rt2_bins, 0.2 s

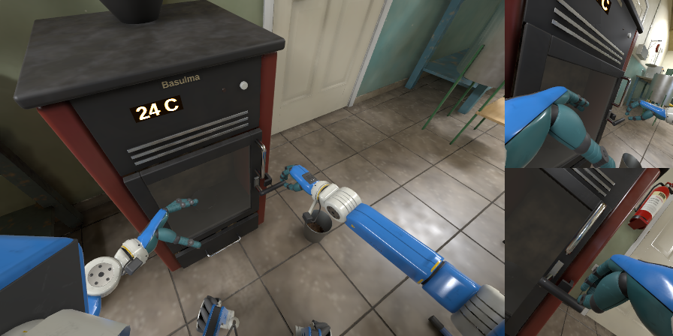R 617 -3 463, 37 45 -81, 65 50 57, 7, tips 15 35 125, 21 58 125, 4 57 125. L 381 223 520, 43 -78 -44, -90 -38 -21, 96, tips 15 12 123, 21 -106 124, 4 -106 125. Camera 129 16 1052, 66 13 -74, 20 -98 0

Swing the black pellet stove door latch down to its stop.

0 130 130 121 128 128 128 236 128 128 128 128 128 128 128 128 128 128 128 128 128 128 128 0 128 128 128 128 128 128 128 128 128
